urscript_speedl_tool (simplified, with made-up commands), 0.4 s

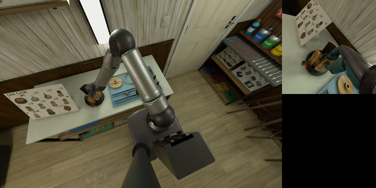R -408 717 352, -17 98 -4, -85 -13 51, 7, tips 15 34 124, 24 55 126, 6 57 126, -10 43 56, -22 42 52. Base. Camera 918, 0 90 43, 100 0 0

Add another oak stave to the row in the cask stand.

speedl(in_tool([-0.006, -0.005, 0.020, 0.00, 0.00, 0.00]), a=5)
rq_move(255)
set_thumb([0.000, 0.000, 0.000])
set_index([0.000, 0.000, 0.000])
set_middle([0.000, 0.000, 0.000])
set_ring([0.000, 0.000, 0.000])
set_little([0.000, 0.000, 0.000])
set_base([0.000, 0.000, 0.000])
